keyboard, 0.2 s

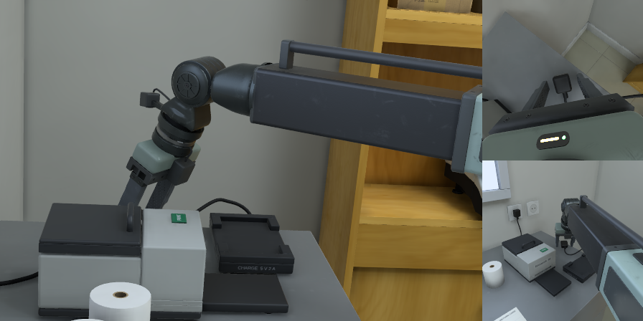R -131 423 1147, -35 91 21, 53 0 85, 68. Camera 455, 2 27 96, 100 -8 0

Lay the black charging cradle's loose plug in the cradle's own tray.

> x40
